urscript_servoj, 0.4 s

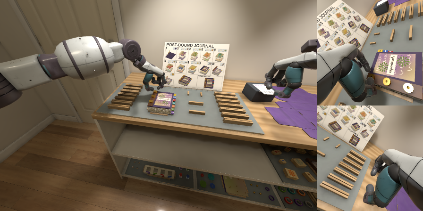R joints 152 70 -102 114 -104 70 -133, 741 -351 172, 0 0 -100, 100 0 0, 16, tips 24 33 133, 26 84 136, 9 54 93. L joints 127 47 -86 92 93 -58 -4, 845 145 72, -1 0 -100, -65 76 1, 9, tips 25 -37 133, 27 -78 135, 8 -55 81. Torso joints 271. Base. Camera 265 16 413, 78 15 -61, 18 -98 0
servoj([2.6448, 1.2170, -1.7862, 1.9819, -1.8166, 1.2296, -2.3227]) # right
rq_move(221) # right
set_thumb([0.024, 0.033, 0.133]) # right
set_index([0.026, 0.084, 0.136]) # right
set_middle([0.009, 0.054, 0.093]) # right
servoj([2.2148, 0.8144, -1.5003, 1.6118, 1.6247, -1.0106, -0.0724]) # left
rq_move(235) # left
set_thumb([0.025, -0.037, 0.133]) # left
set_index([0.027, -0.078, 0.135]) # left
set_middle([0.008, -0.055, 0.081]) # left
set_torso([0.271])
set_base([0.000, 0.000, 0.0000])

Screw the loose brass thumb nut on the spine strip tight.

servoj([2.6440, 1.2168, -1.7868, 1.9816, -1.8178, 1.2291, -2.3225]) # right
servoj([2.2547, 0.8151, -1.5546, 1.7751, 1.1646, -1.1319, 0.7950]) # left
rq_move(229) # left
set_thumb([0.025, -0.034, 0.133]) # left
set_index([0.026, -0.081, 0.135]) # left
set_middle([0.008, -0.054, 0.092]) # left
set_base([0.000, 0.000, 0.0003])
